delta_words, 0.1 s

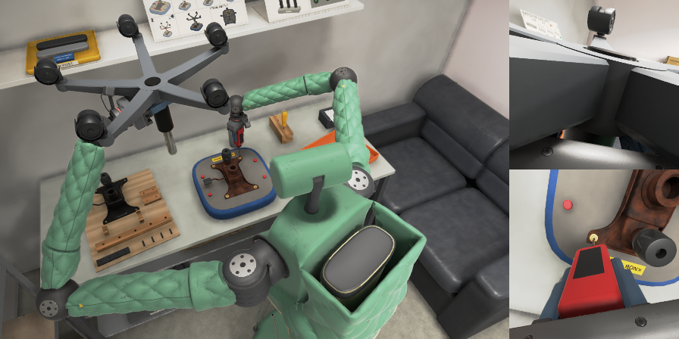R -116 1243 1367, -1 100 0, -61 -1 -79, 42. L -282 613 858, 77 -7 64, 64 0 -77, 49. Base. Camera 2251, -2 74 67, 100 3 0

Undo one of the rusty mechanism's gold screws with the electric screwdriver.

R right 1 down 8 near 1 tipaway 0 close 10 L up 5 near 1 tipaway 0 close 10 B500500500
